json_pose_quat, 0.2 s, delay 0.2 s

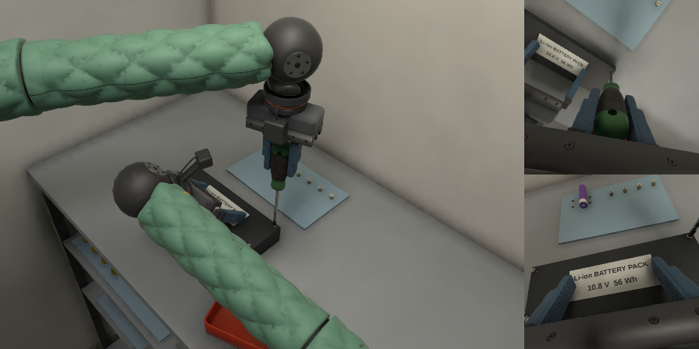R 826 -87 56, 61 -44 -65, -59 -81 0, 100. L 797 -201 194, 0 0 -100, -29 -96 0, 32. Base. Camera 208 -237 698, 74 8 -67, 14 -99 4
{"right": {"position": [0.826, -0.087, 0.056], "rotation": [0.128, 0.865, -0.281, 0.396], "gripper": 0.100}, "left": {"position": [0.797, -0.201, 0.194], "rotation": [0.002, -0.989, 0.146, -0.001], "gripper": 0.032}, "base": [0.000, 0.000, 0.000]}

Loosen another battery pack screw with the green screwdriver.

{"right": {"position": [0.827, -0.087, 0.051], "rotation": [0.127, 0.866, -0.281, 0.393]}, "left": {"position": [0.796, -0.197, 0.190], "rotation": [0.002, -0.949, -0.315, 0.000], "gripper": 0.000}}
